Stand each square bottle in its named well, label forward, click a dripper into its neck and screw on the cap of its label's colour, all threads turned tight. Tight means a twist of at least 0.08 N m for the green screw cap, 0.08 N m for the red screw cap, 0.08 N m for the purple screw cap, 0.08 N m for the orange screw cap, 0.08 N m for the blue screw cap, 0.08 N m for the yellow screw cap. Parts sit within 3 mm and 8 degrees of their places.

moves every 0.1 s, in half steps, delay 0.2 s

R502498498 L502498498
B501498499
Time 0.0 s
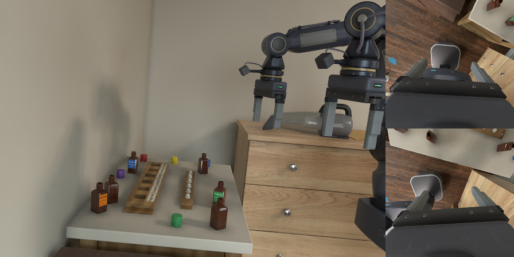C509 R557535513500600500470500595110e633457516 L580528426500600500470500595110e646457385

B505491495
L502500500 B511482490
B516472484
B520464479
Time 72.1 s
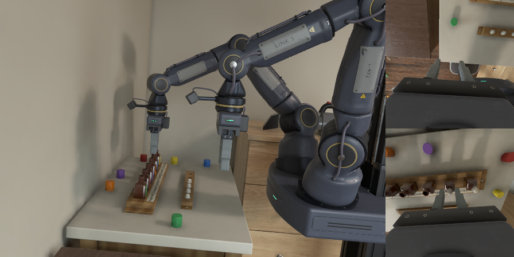C509 R472572545500600500503500600026e538479570 L522553450500600500503500600046e590456442

R504468500
R510464497
R519468489
R542480477
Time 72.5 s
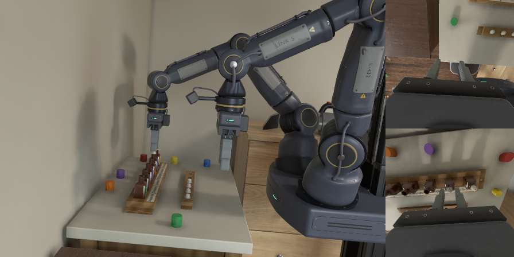C509 R472568545500600500503500600026e540477570 L522553450500600500503500600046e590456442

R567492461
R592498446
R605502439
R602518441
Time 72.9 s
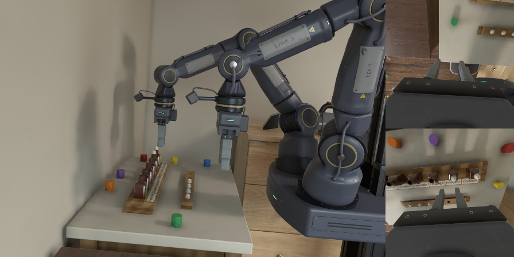C509 R482564539500600500503500600026e547470569 L522553450500600500503500600046e590456442

R590540448
R558570468
R533588482
R517578493
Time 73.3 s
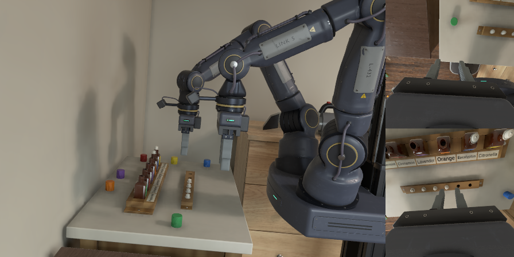C509 R501570528499600500503500600026e552466565 L522553450500600500503500600046e590456442

R506546498
R504520502
hold
hold
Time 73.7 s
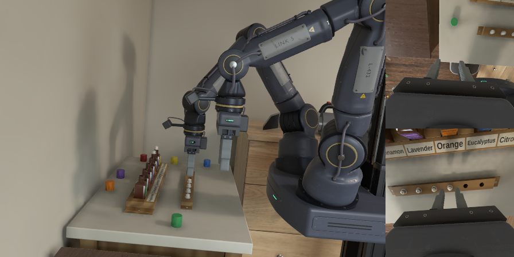C509 R504584526500600500503500600026e548470561 L522553450500600500503500600046e590456442

R500498500
hold
hold
hold
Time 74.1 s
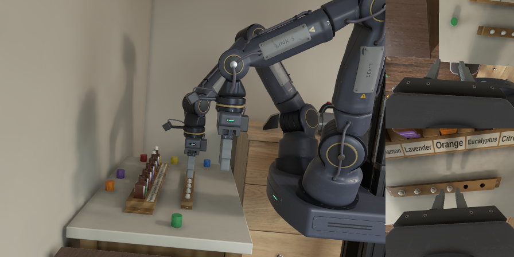C509 R504584526500600500503500600026e548470561 L522553450500600500503500600046e590456442

R502508502
R502516502
R502520502
R502518500
R502510500
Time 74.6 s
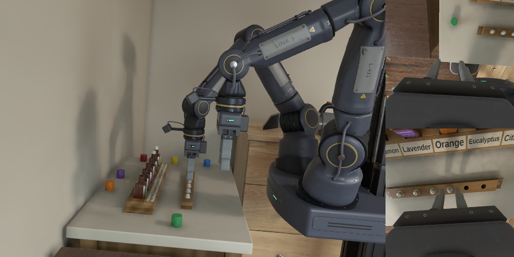C509 R504587526500600500503500600026e546471560 L522553450500600500503500600046e590456442

hold
hold
R502500502500500500474
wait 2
R502498500
hold
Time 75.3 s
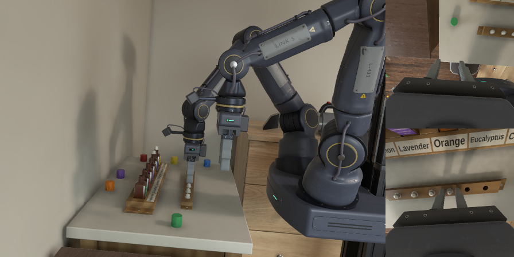C509 R504588526500600500503500600026e545472560 L522553450500600500503500600046e590456442

hold
hold
hold
R500484502
R500466502
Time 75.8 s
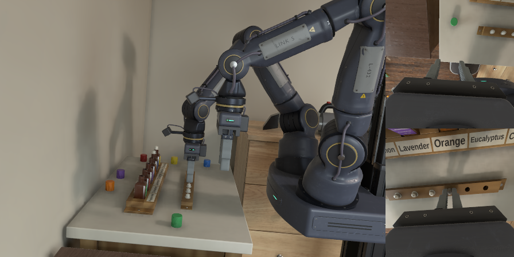C509 R504588526500600500503500600011e545472560 L522553450500600500503500600046e590456442

R496432500
R488406501
R466400504
R441416508
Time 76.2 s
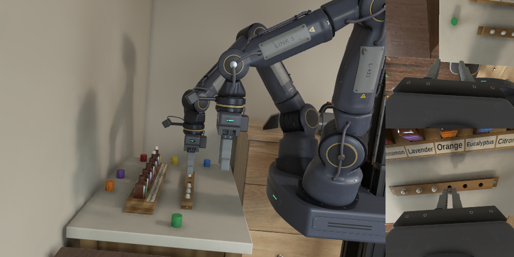C509 R502576526500600500502500600011e551468563 L522553450500600500503500600046e590456442

R415450510
R399480511
R397498513
R411502512
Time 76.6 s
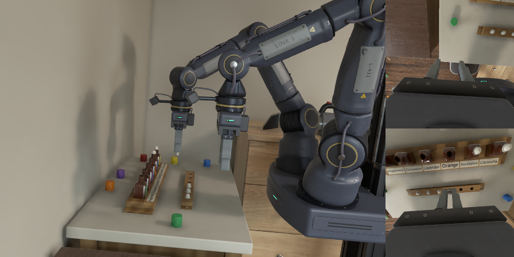C509 R486564528501600500503500600011e546471564 L522553450500600500503500600046e590456442

R437500508
R464502505
R484510503
R496518502
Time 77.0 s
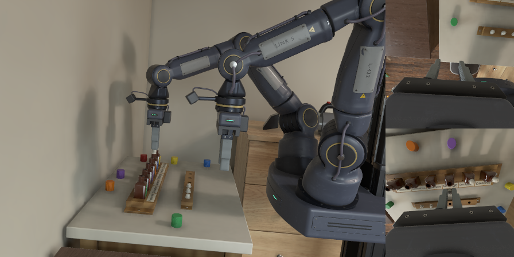C509 R472565529500600500503500600011e538479561 L522553450500600500503500600046e590456442

R502516500
hold
hold
R502498502
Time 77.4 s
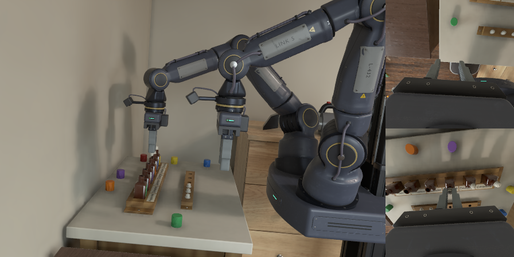C509 R471567529500600500503500600011e537480561 L522553450500600500503500600046e590456442

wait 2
R502502502
R502510502
R502516502
R502516502
R502514500
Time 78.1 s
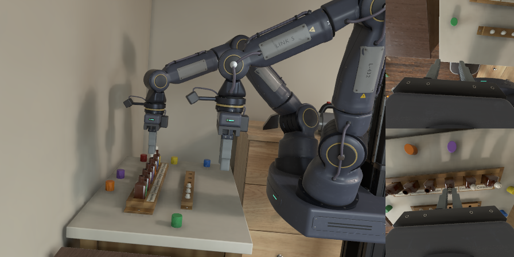C509 R471569529500600500503500600011e537481561 L522553450500600500503500600046e590456442

R502514500
R502514502
R502516502
R502518502
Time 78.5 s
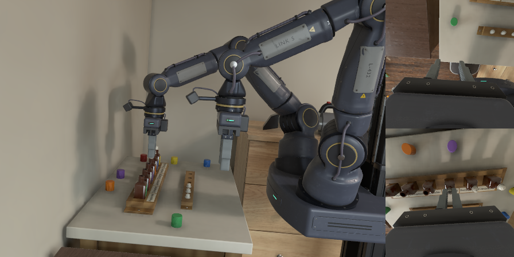C509 R471571529500600500503500600011e536481561 L522553450500600500503500600046e590456442

hold
hold
R502500502500500500511
R502500502500500500515
hold
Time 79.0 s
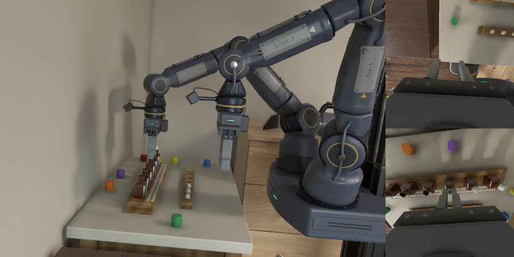C509 R471572529500600500503500600011e536482561 L522553450500600500503500600046e590456442

hold
hold
R504496500
R504484500
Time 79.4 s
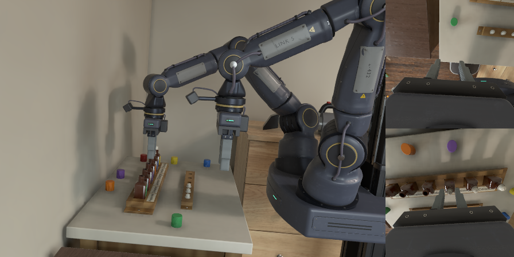C509 R471572529500600500503500600026e536481561 L522553450500600500503500600046e590456442

R504472500
R508472499
R516484495
R541494485
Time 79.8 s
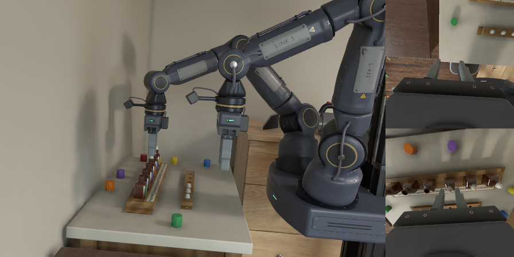C509 R472568529500600500503500600026e537480561 L522553450500600500503500600046e590456442

R566498471
R591496458
R608500454
R603510455
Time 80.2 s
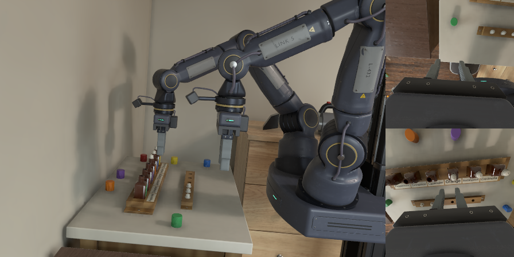C509 R484567524500600500503500600026e544473560 L522553450500600500503500600046e590456442

R589524462
R560554474
R535578486
R516574495
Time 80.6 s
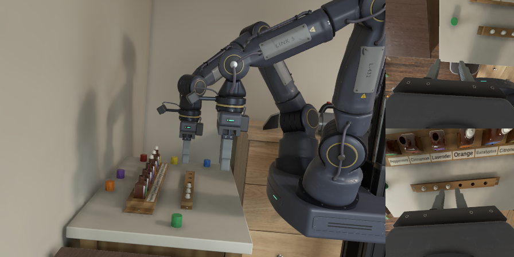C509 R502573516499600500503500600026e551469557 L522553450500600500503500600046e590456442

R506546500
R502520500500498500500
hold
hold
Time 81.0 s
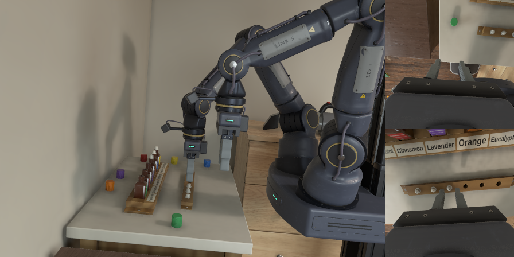C509 R504584515500600500502500600026e547472553 L522553450500600500503500600046e590456442

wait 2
R502508502
R502516502
R502522502500502500500
R502518500
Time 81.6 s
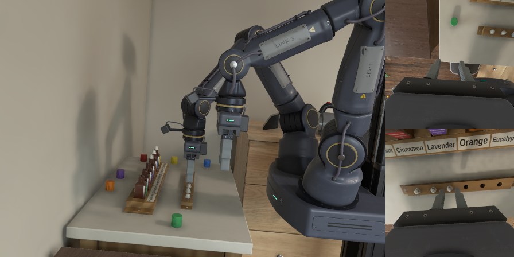C509 R504585515500600500502500600026e546473553 L522553450500600500503500600046e590456442

R502510500
hold
hold
R502498502500500500474
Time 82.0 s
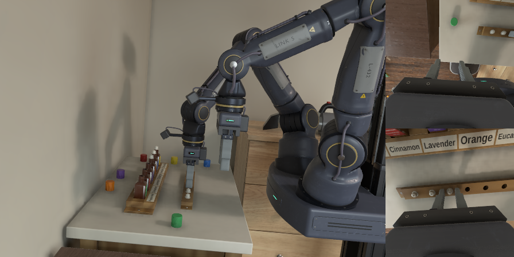C509 R503588515500600500503500600026e545474552 L522553450500600500503500600046e590456442

hold
hold
hold
hold
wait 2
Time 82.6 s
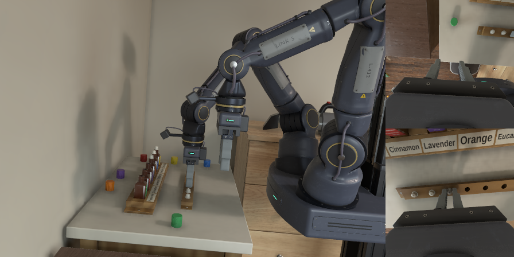C509 R504588515500600500503500600011e545474552 L522553450500600500503500600046e590456442

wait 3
R502486502
R500466502
R496432500
R488406499
R466400500
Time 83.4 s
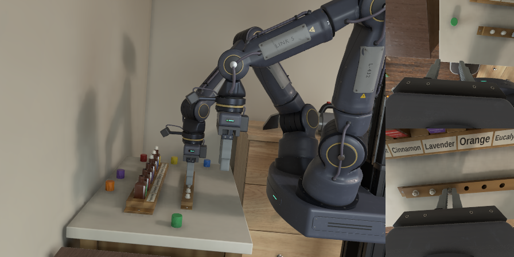C509 R503584515500600500503500600011e547472554 L522553450500600500503500600046e590456442

R440414500
R414450498
R398482497
R396498499
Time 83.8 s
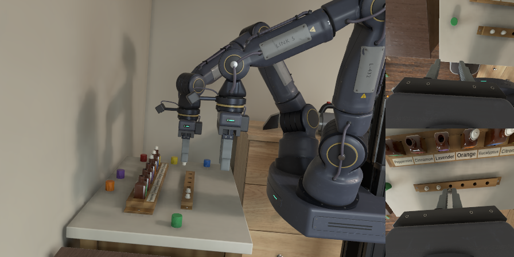C509 R494565514500600500503500600011e548471556 L522553450500600500503500600046e590456442

R410500500
R438500500
R462502499
R486510499
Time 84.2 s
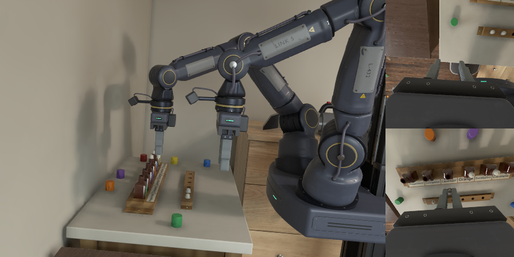C509 R474564514501600500503500600011e537482552 L522553450500600500503500600046e590456442

R498520502
R502516502
hold
hold
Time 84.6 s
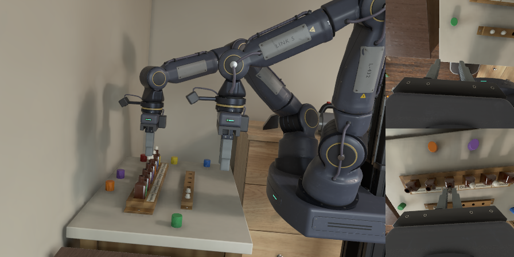C509 R471567513500600500503500600011e535484551 L522553450500600500503500600046e590456442

R502498502
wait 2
R502502502
R502510502
R502516502
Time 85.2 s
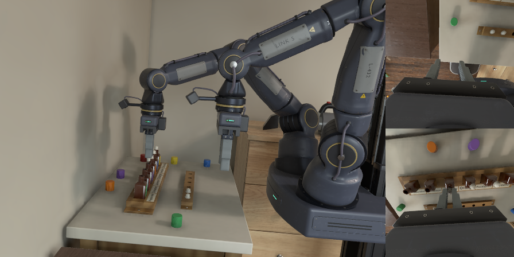C509 R471568513500600500503500600011e535484551 L522553450500600500503500600046e590456442

R502516502
R502514500
R502514500
R502512502
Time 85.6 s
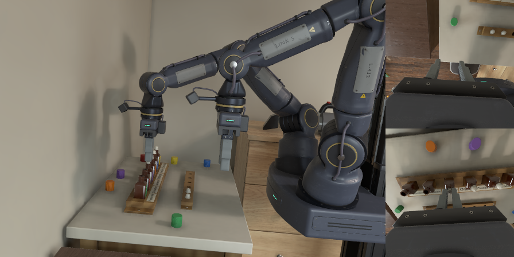C509 R471571513500600500503500600011e534486551 L522553450500600500503500600046e590456442

R502516502
R502518502
hold
hold
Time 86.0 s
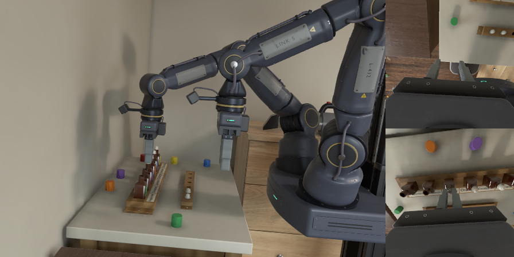C509 R471572513500600500503500600011e534486551 L522553450500600500503500600046e590456442

R502500502500500500511
R502500502500500500515
hold
hold
hold
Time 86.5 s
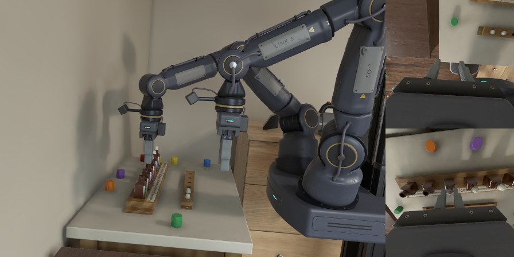C509 R471572513501600500503500600026e534486551 L521553450500600500503500600046e590457442

R502494502
R502484502
R504472500
R508474499
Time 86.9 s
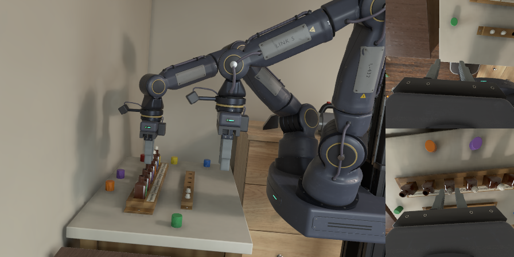C509 R471571514500600500503500600026e535485551 L522553450500600500503500600046e590456442

R518486495
R541494489
R566496481
R592498472
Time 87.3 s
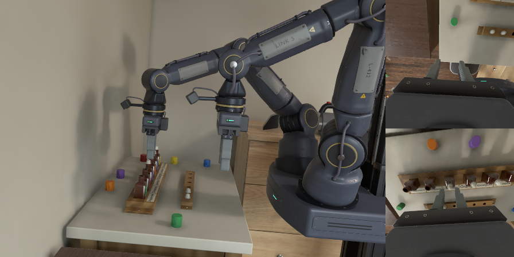C509 R475567512500600500503500600026e537482551 L522553450500600500503500600046e590456442

R606500469
R604510471
R592526474
R561556482
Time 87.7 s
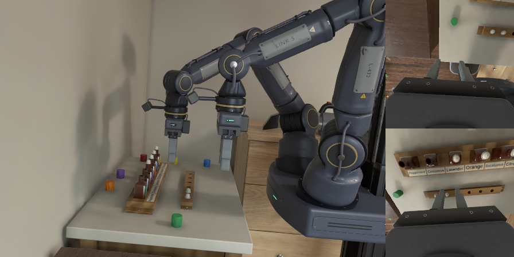C509 R495568506500600500503500600026e548472551 L522553450500600500503500600046e590456442

R535580490
R516572499
R506548500
R502520500
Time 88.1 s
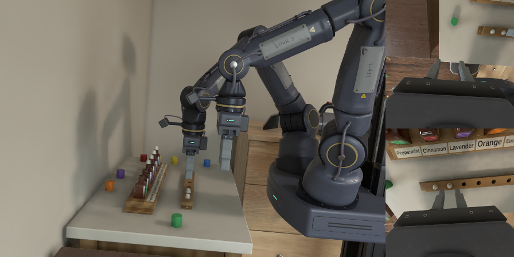C509 R503582503500600500503500600026e547474546 L522553450500600500503500600046e590456442

hold
R502498502
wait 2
R502506502500498500500
R502516502
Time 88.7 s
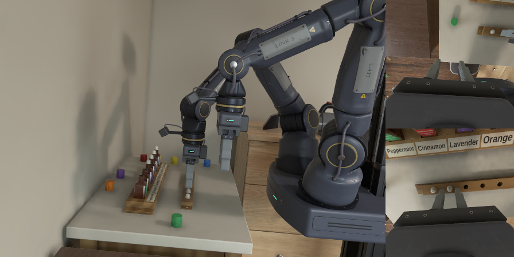C509 R503584503500600500503500600026e546475546 L522553450500600500503500600046e590456442

R502520502
R502516502
R502510502
hold
